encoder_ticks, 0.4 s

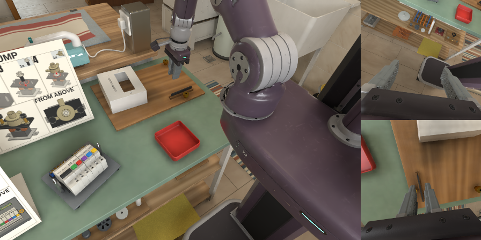R joints 100 54 -10 122 23 12 59, 10 -562 935, 7 -7 -100, -4 -100 7, 20. L joints 34 28 14 129 55 44 17, 313 208 1030, 9 -63 -77, -98 -20 6, 94. Torso joints 806. Base. Camera 430 30 1489, -41 -52 -75, -82 57 5
3190,2665,1937,3431,2311,2182,2720,20,2439,2364,2212,3512,2669,2551,2240,94,806,0,0,2048

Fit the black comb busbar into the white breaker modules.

3190,2764,1950,3352,2063,2179,2958,20,2440,2364,2212,3511,2669,2551,2240,94,806,0,0,2048
